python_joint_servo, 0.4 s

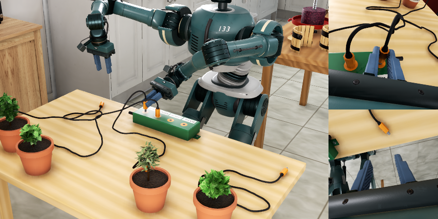R joints 125 66 -119 107 -70 98 -143, 386 -341 932, -17 -1 -98, 0 -100 1, 44. L joints 98 -12 -121 115 24 -94 128, 395 -117 844, 88 -25 -40, -27 -96 0, 16. Torso joints 287. Base. Camera 1691 837 1613, -74 -50 -44, -56 83 1
right.servo_j([2.190, 1.153, -2.086, 1.867, -1.225, 1.704, -2.488])
right.gripper.move(0.044)
left.servo_j([1.707, -0.215, -2.113, 2.009, 0.417, -1.637, 2.241])
left.gripper.move(0.016)
torso.move(0.287)
base.move(0.000, 0.000, 0.000)

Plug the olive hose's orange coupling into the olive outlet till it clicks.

right.servo_j([2.182, 1.153, -2.089, 1.865, -1.230, 1.696, -2.492])
left.servo_j([1.614, -0.196, -2.124, 1.967, 0.359, -1.630, 2.194])
left.gripper.move(0.000)
torso.move(0.289)
